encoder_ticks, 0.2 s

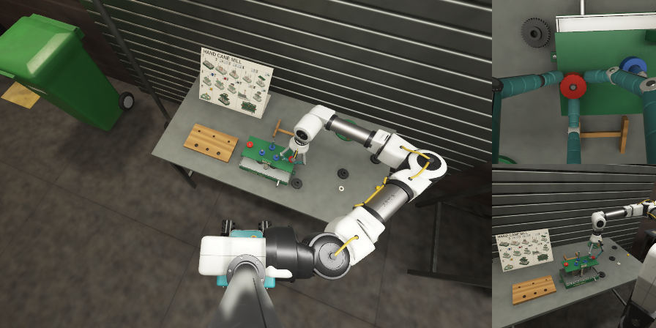R joints 94 57 -106 109 -93 77 -165, 443 -214 171, 0 0 -100, 79 62 0, 30, tips 0 -21 200, 18 10 200, -19 11 200. Torso joints 471. Base. Camera 33 -8 1150, 36 1 -93, 3 -100 0
3112,2692,843,3293,992,2924,168,30,0,-21,200,18,10,200,-19,11,200,471,0,0,2048

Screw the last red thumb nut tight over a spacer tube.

3103,2692,854,3293,987,2931,487,25,0,-15,198,14,8,197,-13,8,197,471,0,0,2048
